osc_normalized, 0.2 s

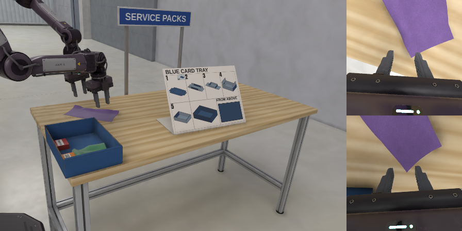R 563 -38 89, 13 5 -99, 96 23 14, 43. L 517 159 87, 13 3 -99, -96 -23 -13, 43. Base. Camera 141 -1214 533, 54 76 -37, 83 -55 7

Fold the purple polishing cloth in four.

[-0.065, -0.009, -0.001, 0.007, 0.050, -0.163, 0.22, 0.068, 0.008, 0.000, -0.008, 0.048, -0.170, 0.22, 0.000, 0.000, 0.000]
